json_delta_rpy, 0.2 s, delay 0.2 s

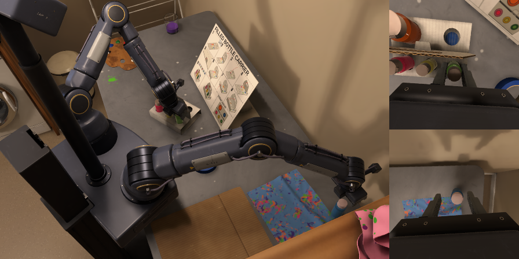R 520 -657 132, 25 -8 -97, -34 -94 -1, 57. L 413 71 81, 26 3 -97, 10 -99 0, 30. Base. Camera -164 -715 1250, 39 46 -80, 70 -71 -8

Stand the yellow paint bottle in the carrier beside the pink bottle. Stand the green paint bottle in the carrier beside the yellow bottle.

{"left": {"position": {"x": -0.1, "y": -0.2, "z": -4.8}, "grip": 0.24}}
